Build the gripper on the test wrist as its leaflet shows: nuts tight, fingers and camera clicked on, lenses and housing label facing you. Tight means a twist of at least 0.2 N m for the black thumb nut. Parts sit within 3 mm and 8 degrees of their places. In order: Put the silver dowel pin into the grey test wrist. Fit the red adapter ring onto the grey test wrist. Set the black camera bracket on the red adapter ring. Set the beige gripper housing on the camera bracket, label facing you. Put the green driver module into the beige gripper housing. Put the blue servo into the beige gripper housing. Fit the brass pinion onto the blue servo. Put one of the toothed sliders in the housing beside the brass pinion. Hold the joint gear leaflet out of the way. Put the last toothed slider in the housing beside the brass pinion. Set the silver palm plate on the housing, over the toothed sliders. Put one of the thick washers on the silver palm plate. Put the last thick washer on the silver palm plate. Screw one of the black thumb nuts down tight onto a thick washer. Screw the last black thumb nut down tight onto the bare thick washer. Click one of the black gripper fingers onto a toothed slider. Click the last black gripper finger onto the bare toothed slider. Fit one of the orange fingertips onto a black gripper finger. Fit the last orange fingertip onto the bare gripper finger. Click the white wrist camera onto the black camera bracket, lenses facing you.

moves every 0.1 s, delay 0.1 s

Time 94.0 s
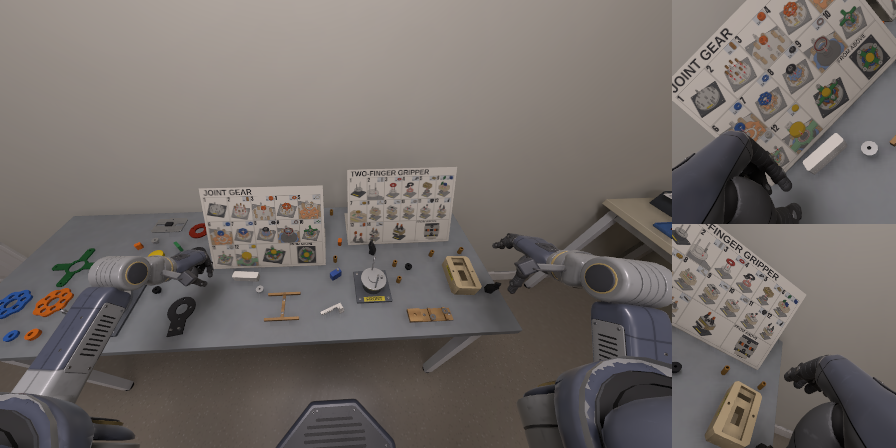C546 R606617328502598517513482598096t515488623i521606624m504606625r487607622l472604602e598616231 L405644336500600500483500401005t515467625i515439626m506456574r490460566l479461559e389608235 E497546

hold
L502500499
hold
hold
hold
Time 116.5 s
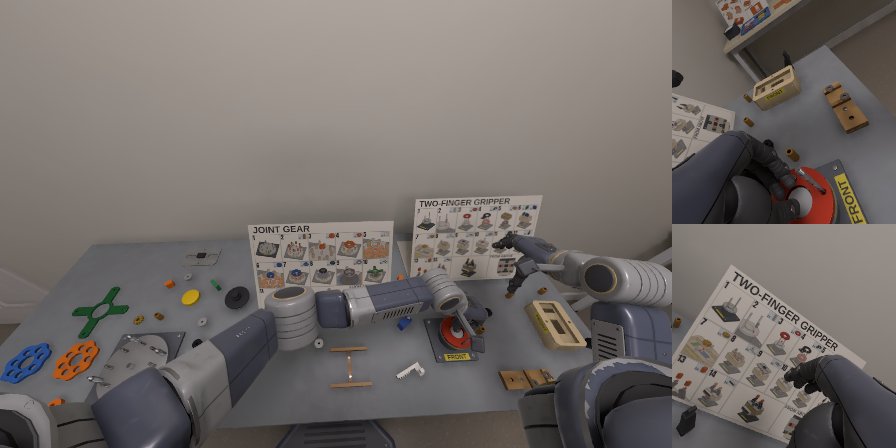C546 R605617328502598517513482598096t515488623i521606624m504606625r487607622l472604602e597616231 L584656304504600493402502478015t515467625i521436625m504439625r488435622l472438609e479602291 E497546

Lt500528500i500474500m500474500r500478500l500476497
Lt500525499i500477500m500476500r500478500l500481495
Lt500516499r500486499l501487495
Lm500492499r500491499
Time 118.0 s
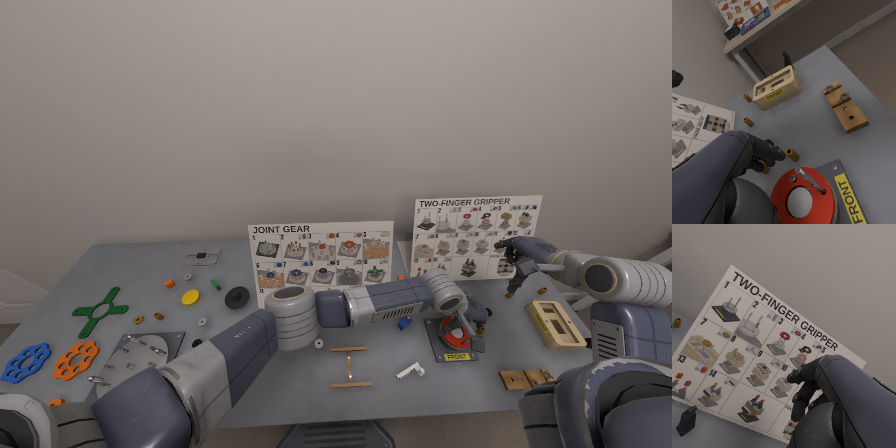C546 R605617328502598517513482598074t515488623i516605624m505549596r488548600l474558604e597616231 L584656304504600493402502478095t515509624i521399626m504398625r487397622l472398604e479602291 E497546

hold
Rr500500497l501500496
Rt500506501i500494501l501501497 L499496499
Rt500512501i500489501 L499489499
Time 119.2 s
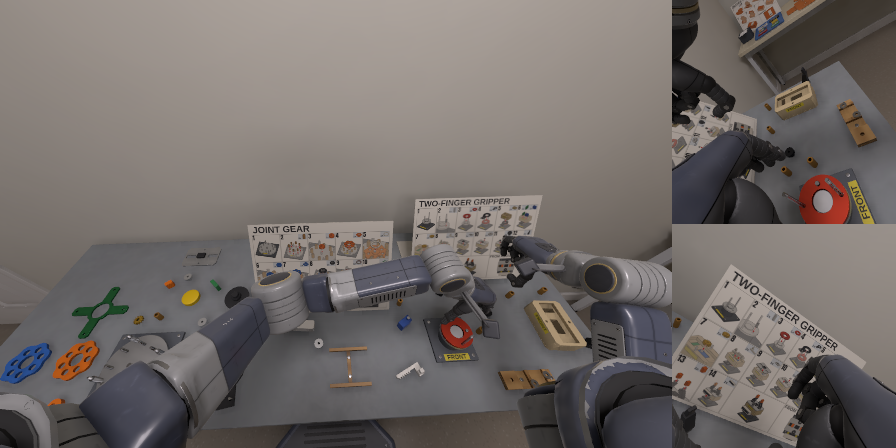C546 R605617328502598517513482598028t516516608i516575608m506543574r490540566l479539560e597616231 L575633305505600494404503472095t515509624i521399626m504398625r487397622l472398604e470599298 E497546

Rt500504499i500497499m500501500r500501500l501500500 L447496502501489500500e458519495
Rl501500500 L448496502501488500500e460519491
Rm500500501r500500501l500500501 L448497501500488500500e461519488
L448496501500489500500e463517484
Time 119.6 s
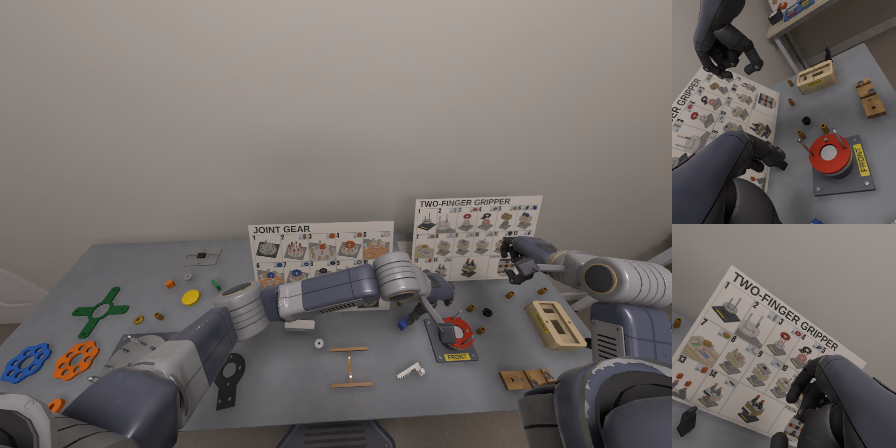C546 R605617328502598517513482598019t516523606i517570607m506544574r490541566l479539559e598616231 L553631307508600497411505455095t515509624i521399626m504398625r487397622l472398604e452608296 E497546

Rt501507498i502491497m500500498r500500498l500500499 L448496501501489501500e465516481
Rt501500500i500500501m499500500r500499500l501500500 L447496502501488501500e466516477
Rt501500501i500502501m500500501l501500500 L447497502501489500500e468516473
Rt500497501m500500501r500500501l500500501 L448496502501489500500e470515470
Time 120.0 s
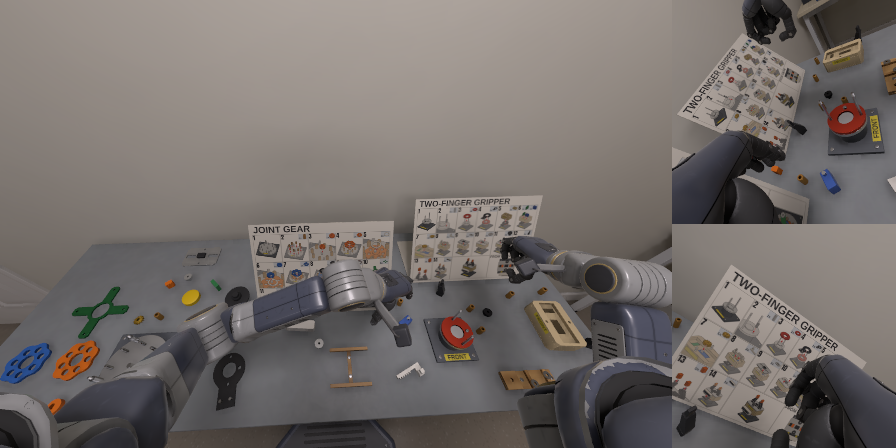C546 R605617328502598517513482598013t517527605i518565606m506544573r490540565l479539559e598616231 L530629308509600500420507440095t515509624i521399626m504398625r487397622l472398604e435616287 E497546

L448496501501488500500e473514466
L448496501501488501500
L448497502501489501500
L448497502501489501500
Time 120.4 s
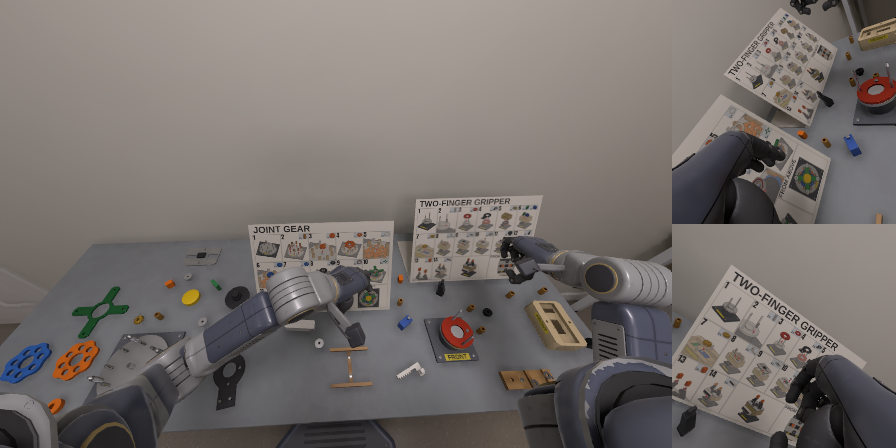C546 R606617328502598517513482598018t517524606i517570608m506544574r490540566l479539560e598616231 L508627310510599504433509427095t515509624i521399626m504398625r487397622l472398604e423623271 E497546

L448496502500489500500e486507459
L448496502500489500500e488504461
L448496502501489501500e491503462
L448496502501488501500e492501465
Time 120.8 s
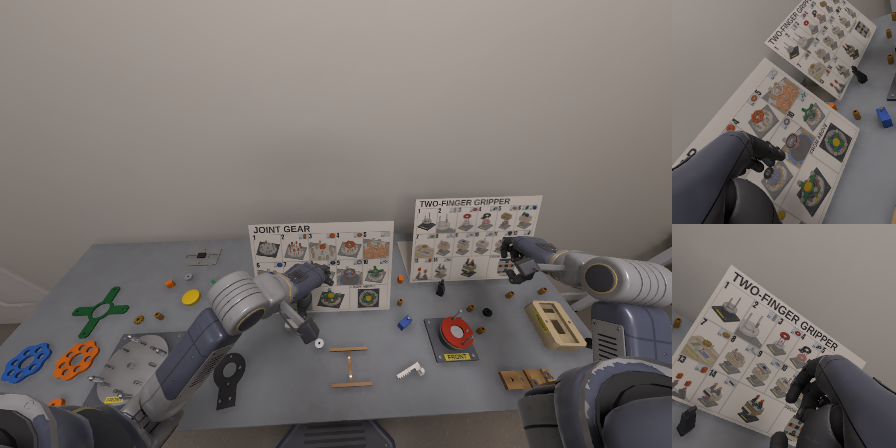C546 R606617328502598517513482598018t517524606i517570608m506544574r490540566l479539560e598616231 L485625311509599506446510416095t515509624i521399626m504398625r487397622l472398604e417627252 E497546

L448496502501488501500
L448496502501489501500
R496500499 L448496502501489501500
R486502497500499500500e489510506 L448496502501488501500
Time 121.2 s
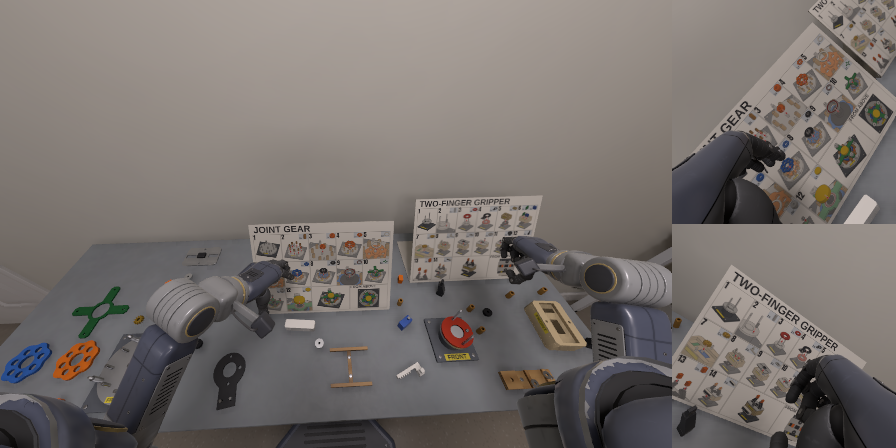C546 R606617328502598517513482598018t517524606i517570608m506544574r490540566l479539560e598616231 L462623313507599510462512408095t515509624i521399626m504398625r487397622l472398604e413627237 E497546

R474504496499498500500e477519510 L449496502501488501500
R462506494499498500500e472520509 L449496502501488501500
R453508493499498500500 L448496502501488501500
R449508492498498500500 L449495502501489500500
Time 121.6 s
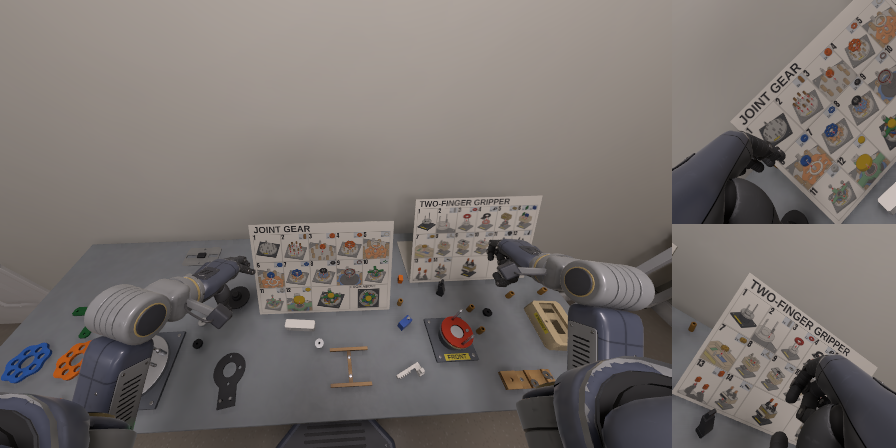C546 R595619327501599517511483598018t517524606i517570608m506544574r490540566l479539560e589623234 L439621315504599513480513403095t515509624i521399626m504398625r487397622l472398604e411625228 E497546

R448508492498497500500 L449495502501489501500
R448510492498497500500e469512501 L449495502502488501500e506504502
R448510492498497500500e470510500 L449495502502488501500e514510511
R449508493498497500500e488504498 L450496502501488501500e511508516
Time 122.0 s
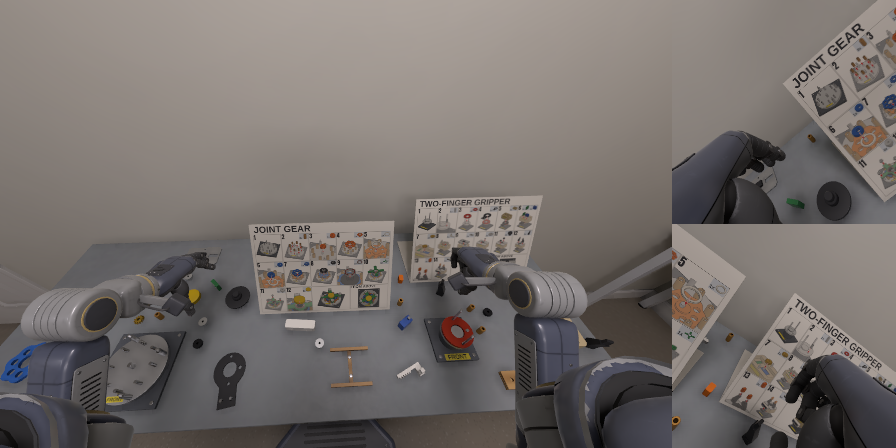C546 R572623324501599514507486599018t517524606i517570608m506544574r490540566l479539560e576629235 L417619316501599515497515401095t515509624i521399626m504398625r487397622l472398604e411624226 E497546

R449508493498497500500e514495500 L451496502501488501500e505505517
R449510491498497500500e527492507 L454496502501489501500e499502515
R448510491499496501500e517496516 L461496501501491501500
R448510492499496501500e494504519 L471496501501493501500
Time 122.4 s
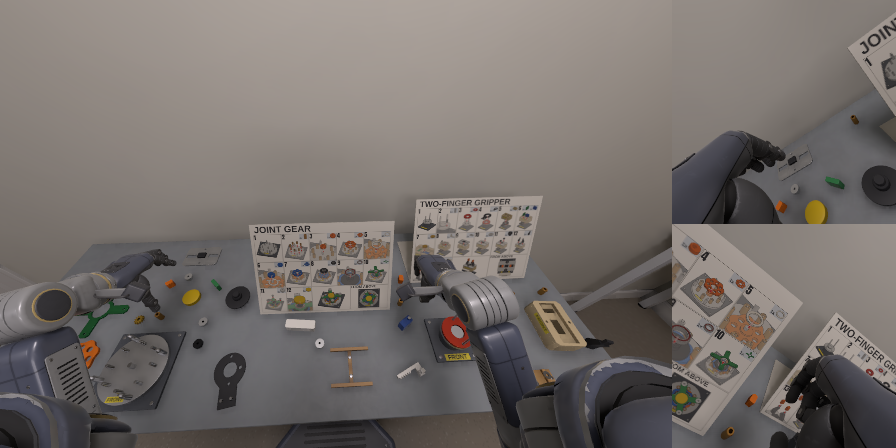C546 R549628321501599512503488599018t517524606i517570608m506544574r490540566l479539560e578629236 L395618318498599516514516402095t515509624i521399626m504398625r487397622l472398604e413626232 E497546

R448510492498497501500e473510516 L481498500501495501500
R448509492498497501500 L492499500
R448509492498497500500
R449509492498497500500 L501499499500500500500
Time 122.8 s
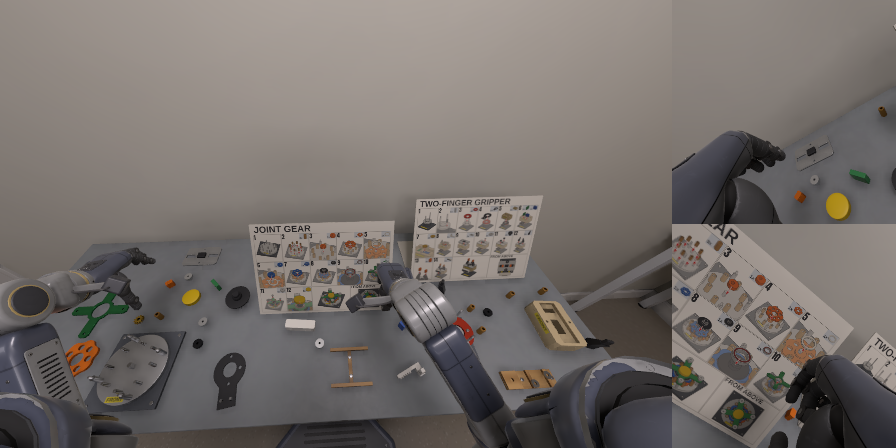C546 R526632318500600509498491600018t517524606i517570608m506544574r490540566l479539560e570632243 L385617318496598517521518404095t515509624i521399626m504398625r487397622l472398604e410624232 E497546

R449509492499497500500e445502484
R449509493499497500500e451498484
R449509493499497500500
R450509493499497500500 L502499499
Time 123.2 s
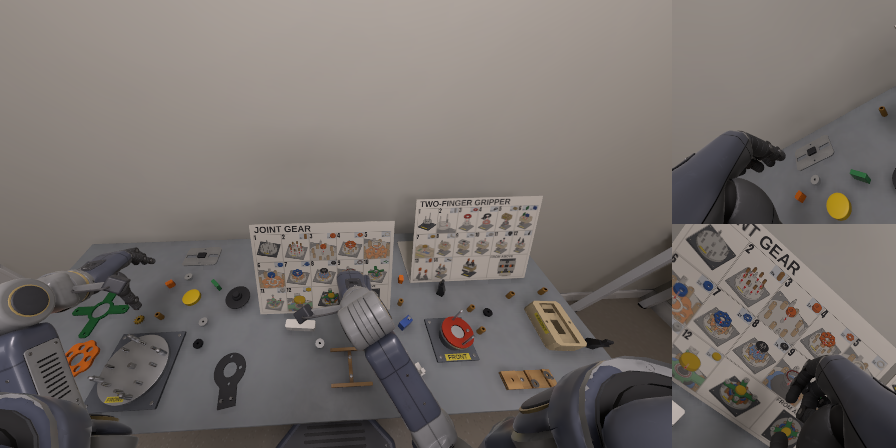C546 R503636315500600507494493600018t517524606i517570608m506544574r490540566l479539560e545634237 L385617318496598517521517404095t515509624i521399626m504398625r487397622l472398604e410624233 E497546

R449509492499497500500
R449509492499497501500e467489492
R450509492499497501500e470489495
R450509493499497500500e465484491
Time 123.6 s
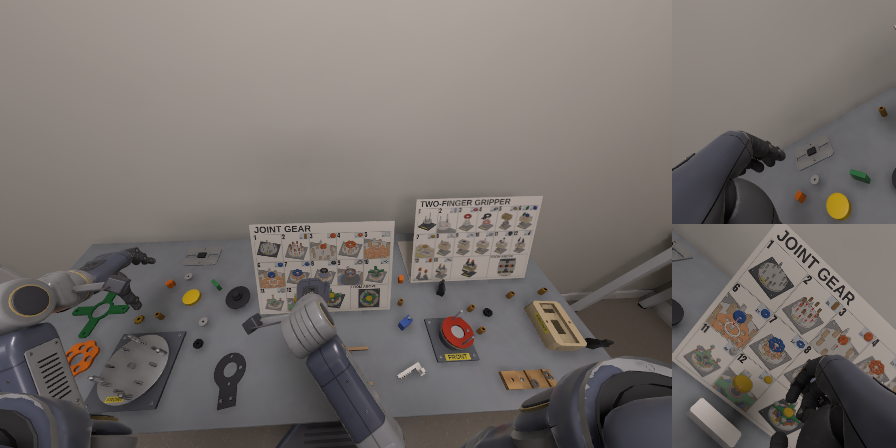C546 R480640312500600504489496599018t517524606i517570608m506544574r490540566l479539560e528629232 L386617318496598517521517404095t515509624i521399626m504398625r487397622l472398604e411624233 E497546

R449509493499497500500e464480490
R449509492499497501500e468481495
R451509492499497501500e468478495
R453509493499497500500
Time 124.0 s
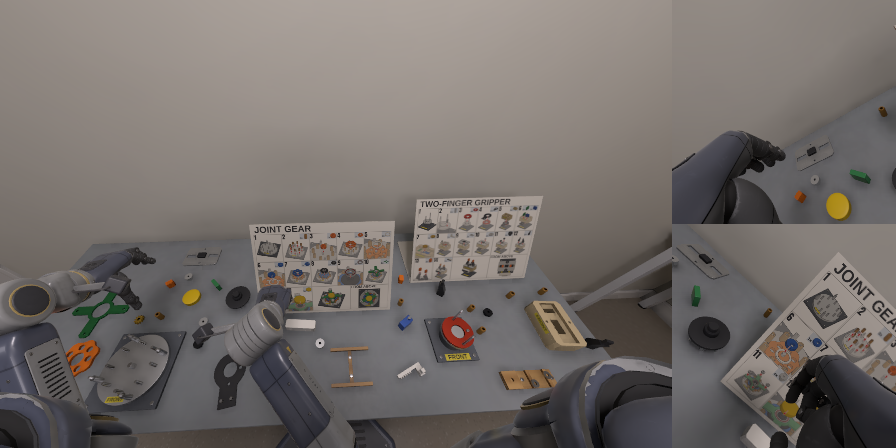C546 R457645309500600502484498599018t517524606i517570608m506544574r490540566l479539560e513621229 L386617318496598517521517404095t515509624i521399626m504398625r487397622l472398604e411624233 E497546

R458508493499498501500
R470505495499499501500
R483503497
R494501499500499501500
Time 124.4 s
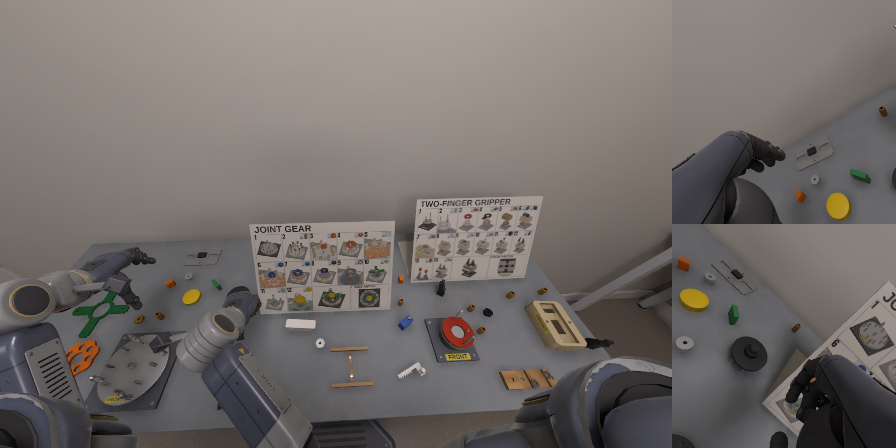C546 R438648307500600500481500598018t517524606i517570608m506544574r490540566l479539560e502613229 L386617318496598517521517404095t515509624i521399626m504398625r487397622l472398604e411624233 E497546

hold
hold
hold
hold
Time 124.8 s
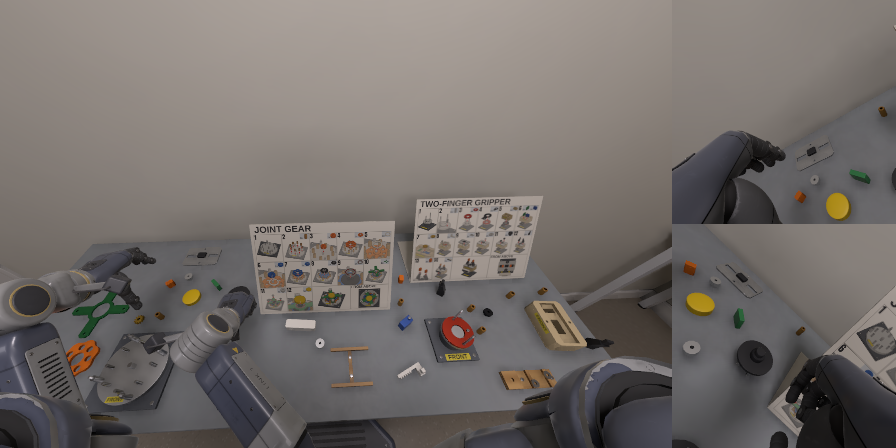C546 R436649307500600500480500598018t517524606i517570608m506544574r490540566l479539560e501612230 L386617318496598517521517404095t515509624i521399626m504398625r487397622l472398604e411624233 E497546

hold
R502500499 L502499499
L503499499
hold
hold
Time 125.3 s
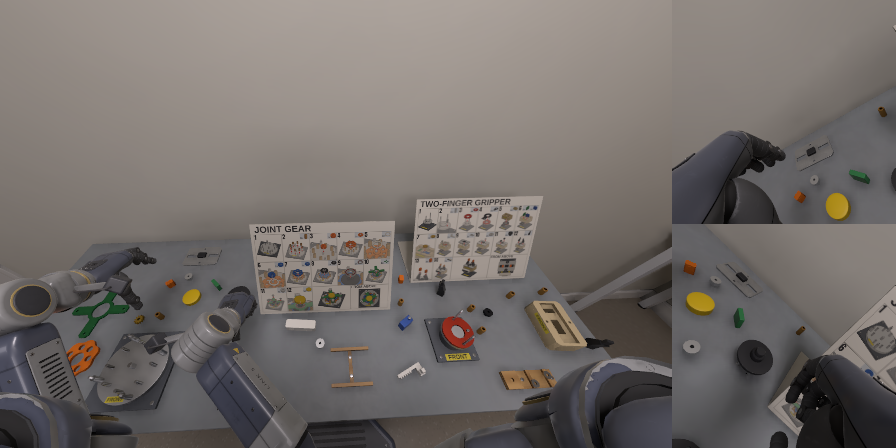C546 R437649307500600500480500598018t517524606i517570608m506544574r490540566l479539560e501612230 L386617318496598517521517404095t515509624i521399626m504398625r487397622l472398604e411625233 E497546

hold
B498502500
B490509500
B479519500
B472526500
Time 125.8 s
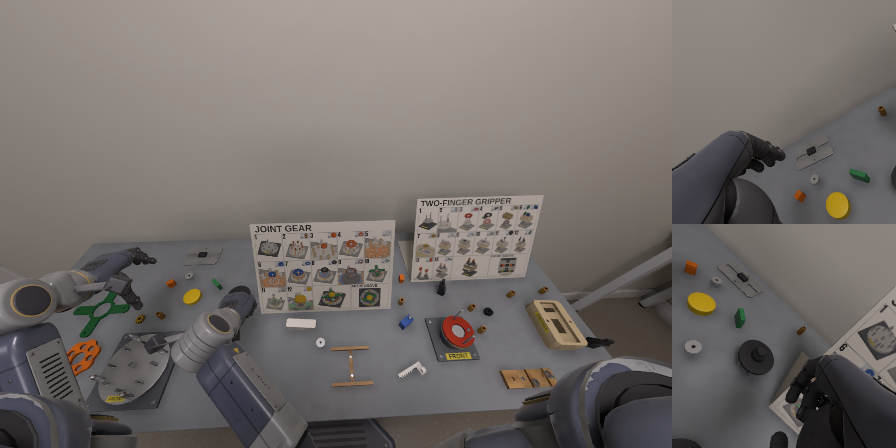C546 R436649306499600500480500598018t517524606i517570608m506544574r490540566l479539560e500612228 L386617318496599517521517404095t515509624i521399626m504398625r487397622l472398604e410624231 E497546

B473525500
B481518500
hold
hold
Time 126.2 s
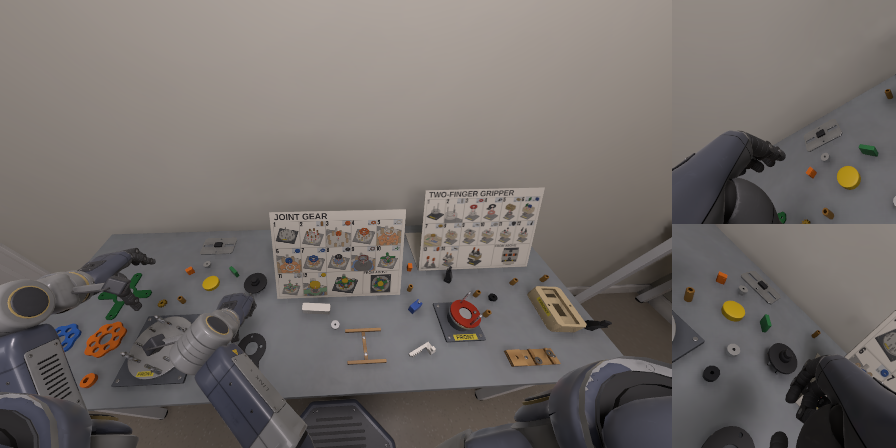C545 R437649307500600501480499598018t517524606i517570608m506544574r490540566l479539560e503612232 L387617319497598518522518404095t515509624i521399626m504398625r487397622l472398604e413625235 E497546

hold
hold
hold
hold
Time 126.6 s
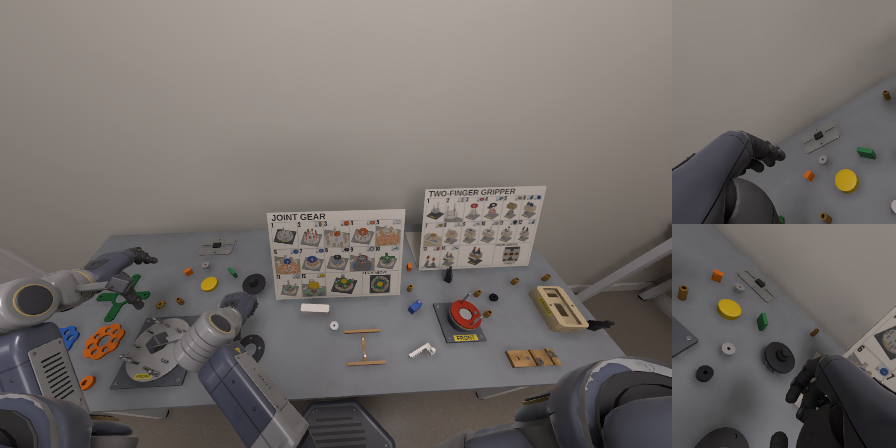C546 R436649306499600499480500598018t517524606i517570608m506544574r490540566l479539560e500612228 L386617318496599517521517404095t515509624i521399626m504398625r487397622l472398604e410624231 E497546

hold
hold
hold
hold
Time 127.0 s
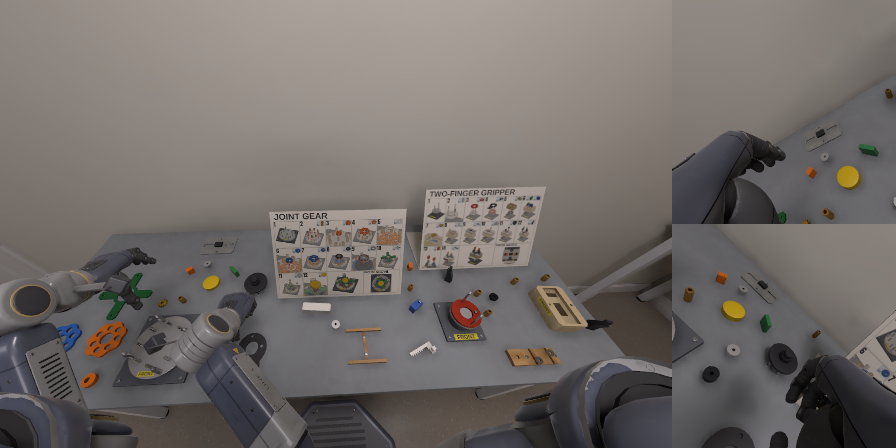C546 R437649307500600500480500598018t517524606i517570608m506544574r490540566l479539560e501612230 L386617319496598517521517404095t515509624i521399626m504398625r487397622l472398604e412625233 E497546

R501507499
R500516498
R501525498
R501531499
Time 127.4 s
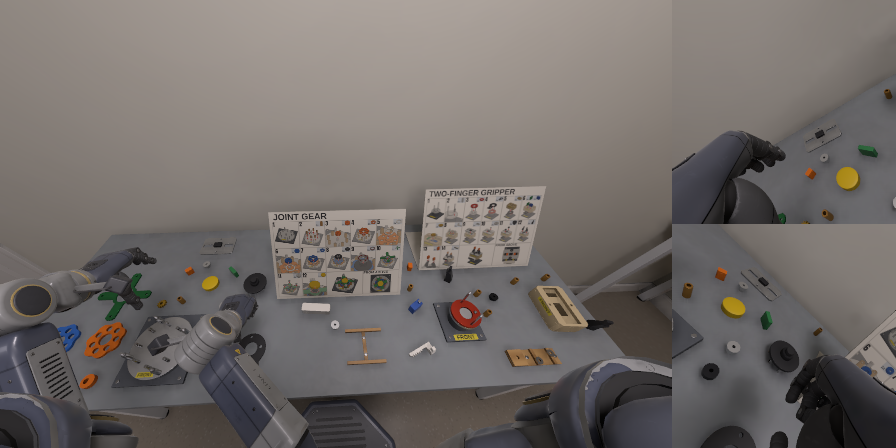C546 R437652307500600500480500598018t517524606i517570608m506544574r490540566l479539560e502613230 L386617318496598517521517404095t515509624i521399626m504398625r487397622l472398604e411625233 E497546

R502532500
R502528500
R501522499
R501515499
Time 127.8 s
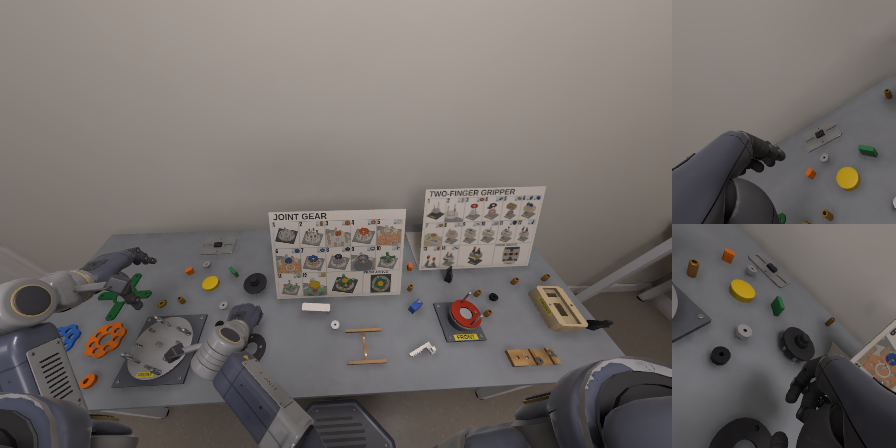C546 R437666307500600500480500598018t517524606i517570608m506544574r490540566l479539560e504616231 L386617318496598517521517404095t515509624i521399626m504398625r487397622l472398604e411625233 E497546

R501507499
hold
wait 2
R501500499
R502503499e502502503
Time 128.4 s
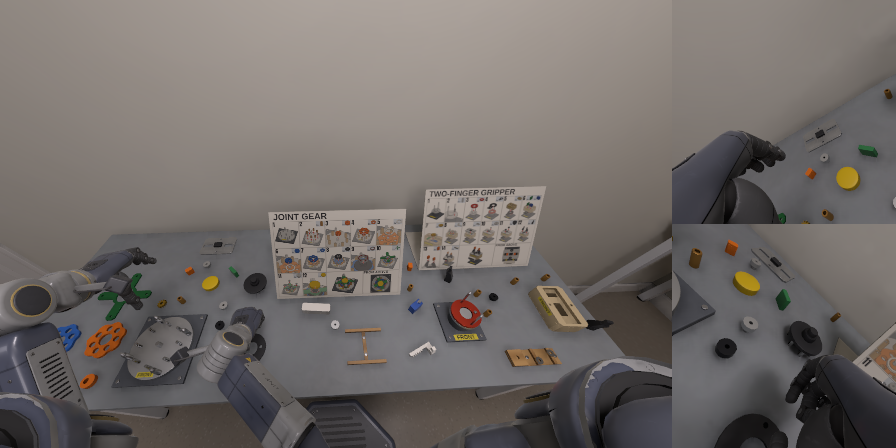C546 R437670307500600500480500598018t517524606i517570608m506544574r490540566l479539560e505616232 L386617318496598517521517404095t515509624i521399626m504398625r487397622l472398604e411625233 E497546

R503509498500500499500e504504504
R503513498
R502513499
R502513499e498498500
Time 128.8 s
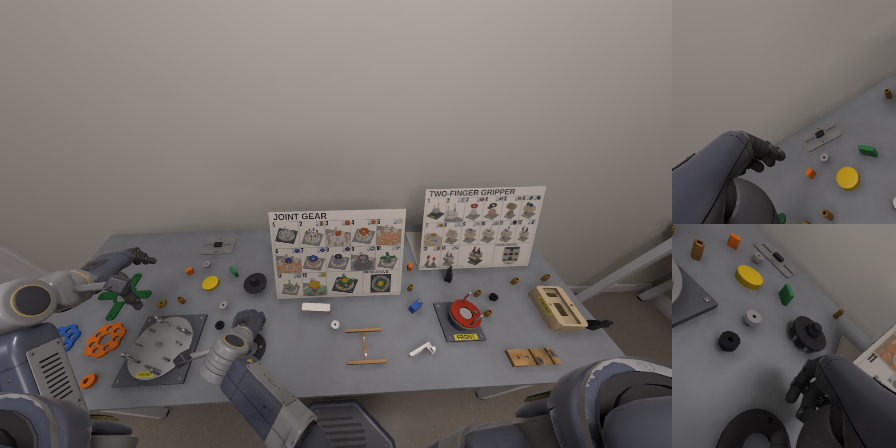C546 R437674306501600500480500598018t517524606i517570608m506544574r490540566l479539560e506617233 L386617318496598517521517404095t515509624i521399626m504398625r487397622l472398604e411625233 E497546

R501513499e497497498
R500512499e498498500
R501511499e499500502
R501507500e500500502
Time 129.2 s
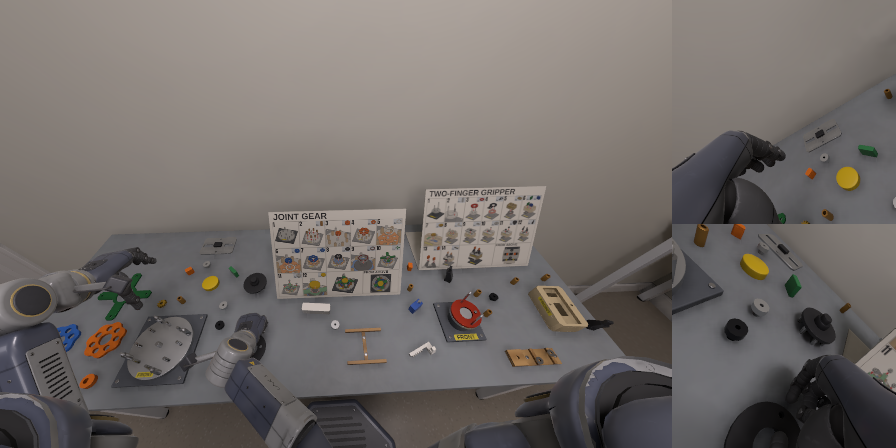C546 R437680306501600500480500598018t517524606i517570608m506544574r490540566l479539560e505617233 L386617318496598517521517404095t515509624i521399626m504398625r487397622l472398604e411625233 E497546

R501504499e500500502
Re501500501
Ri499501501
hold
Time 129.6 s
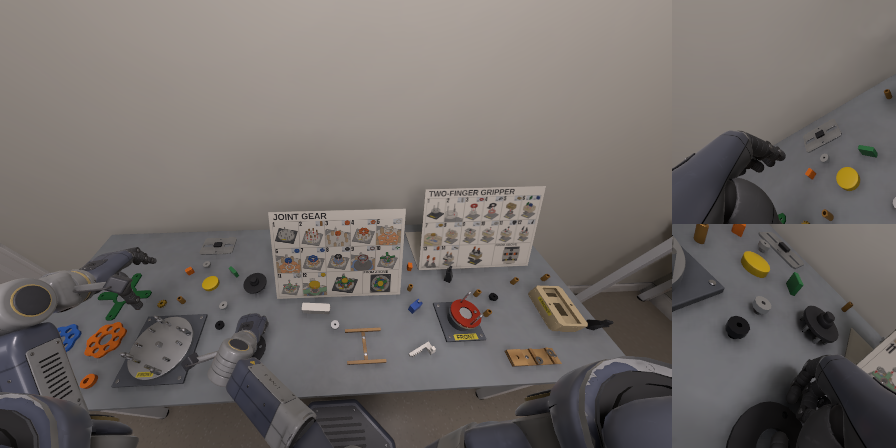C546 R437681307500600500480500598018t517524606i517569607m506544574r490540566l479539560e505617234 L386617318496598517521517404095t515509624i521399626m504398625r487397622l472398604e411625233 E497546

Rt501505500i500496501
hold
hold
Rt500501500i500496501
Rt500497500i501496501
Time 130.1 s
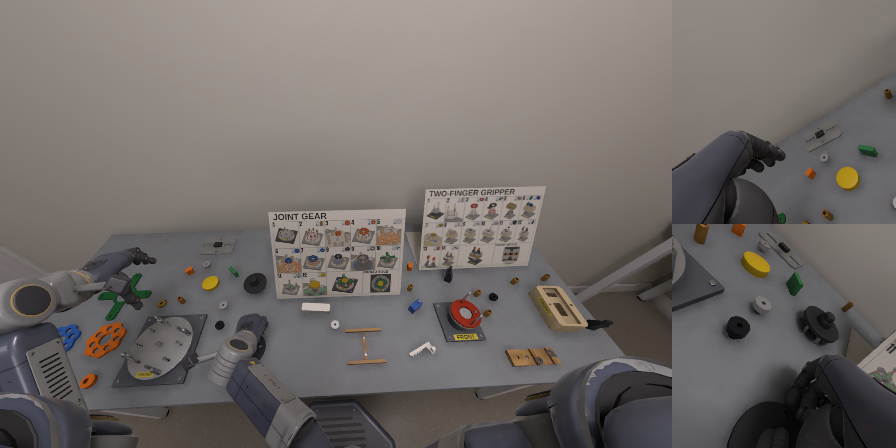C546 R437681307500600500480500598012t517528606i517566607m506544574r490540566l479539560e505617234 L386617318496598517521517404095t515509624i521399626m504398625r487397622l472398604e411625233 E497546

R502503498
Rt500499500i500500501
Rt500504499i500498499m500500498r500500498l500500498
Rt500507498i500496498m500500497r500500497
Rt501507498i501495498m500500497l501500497
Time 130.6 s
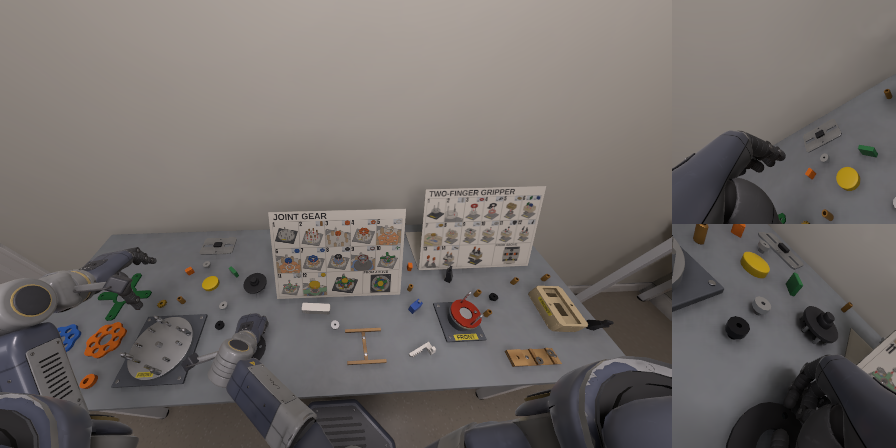C546 R437681307500600500480500598012t517527606i518564607m506544574r490540566l479539560e505617234 L386617318496598517521517404095t515509624i521399626m504398625r487397622l472398604e411625233 E497546

Rt501506499i501494499m500500497r500500497l501501497
Rm500500497r500500497
Rm500500497l500500498
Rm500500497r500500497l500500498
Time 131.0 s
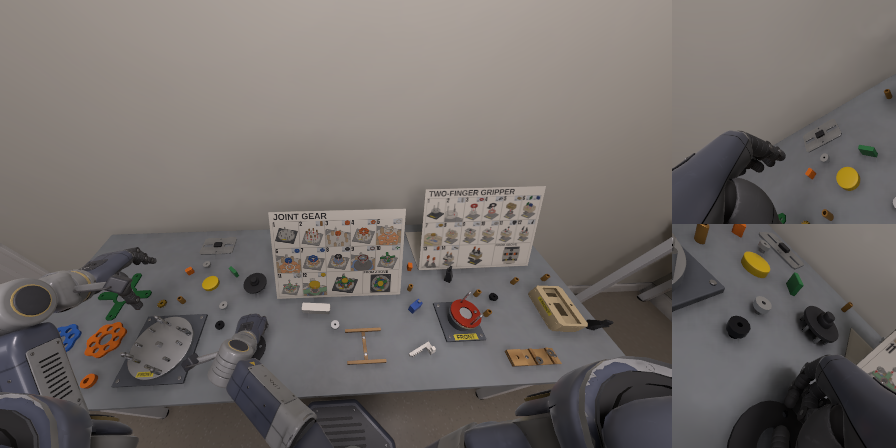C546 R437681307500600500480500598010t517529606i518564607m506544570r491540562l479540556e505617234 L386617319496598517521517404095t515509624i521399626m504398625r487397622l472398604e411625233 E497546

hold
R502501499t500505498m500500497r499500497l500501498
R502498499
R502492499i501493497m500500497r500501498l500501498
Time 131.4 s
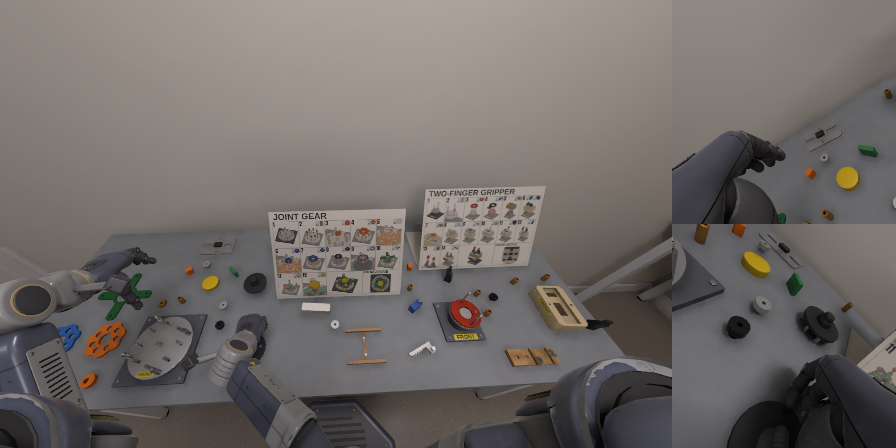C546 R437681307500600500480500598010t518529606i518564607m506544567r490540559l479540554e505617234 L386617319496598517521517404095t515509624i521399626m504398625r487397622l472398604e411625233 E497546

R501484498
R502475498
R505465500m500501499r499501499l500501499
R514461501
